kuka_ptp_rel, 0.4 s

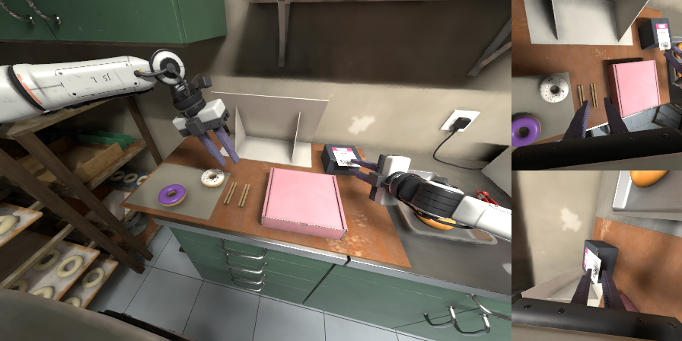R joints 79 52 -97 99 -163 29 -12, 674 -185 98, 84 32 -43, -43 -7 -90, 24. L joints 109 54 -103 95 -68 72 44, 514 209 165, 13 -35 -93, 6 -93 36, 35. Torso joints 375. Base. Head 16 42. Camera 151 23 481, 72 20 -67, 27 -96 0

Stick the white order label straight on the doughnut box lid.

R: PTP_REL {A1 -2.16, A2 -3.34, A3 3.17, A4 -5.00, A5 2.86, A6 -0.96, A7 -4.27}
L: PTP_REL {A1 -0.07, A2 0.01, A3 -0.04, A4 0.06, A5 -0.06, A6 -0.11, A7 0.02}
SET_torso({t1 0.9})
